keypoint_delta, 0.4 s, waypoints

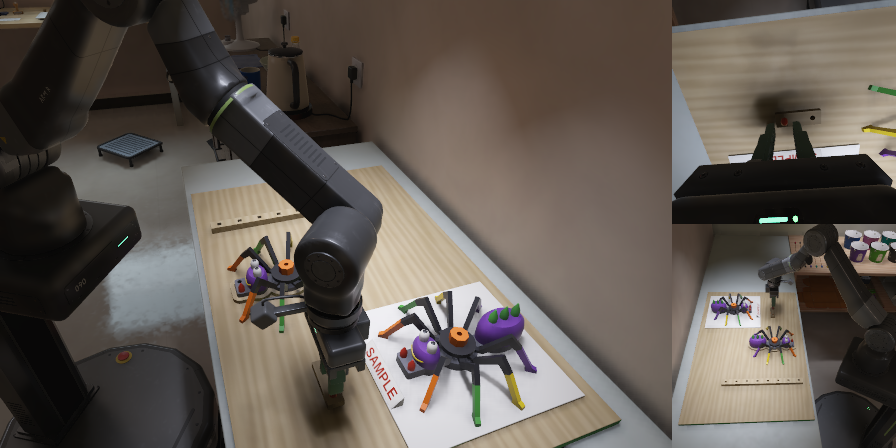R 7 529 382, 0 100 0, -33 0 94, 25. Base. Camera 1399, 1 57 82, 100 -2 0

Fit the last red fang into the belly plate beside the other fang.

R501531500 B500500500
